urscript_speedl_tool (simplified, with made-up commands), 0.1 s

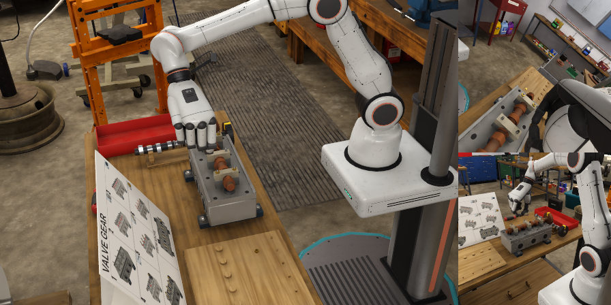R -109 777 1166, 0 100 0, 39 0 -92, 0, tips 25 54 154, 26 79 158, 9 63 95, -14 59 85, -30 57 77. Base. Camera 958, -3 56 83, 100 5 0

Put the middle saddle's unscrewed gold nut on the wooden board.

speedl(in_tool([-0.118, 0.190, 0.011, 0.03, -0.04, 0.98]), a=5)
rq_move(255)
set_thumb([0.000, 0.000, 0.000])
set_index([0.000, 0.000, 0.000])
set_middle([0.000, 0.000, 0.000])
set_ring([0.000, 0.000, 0.000])
set_little([0.000, 0.000, 0.000])
set_base([0.000, 0.000, 0.00])
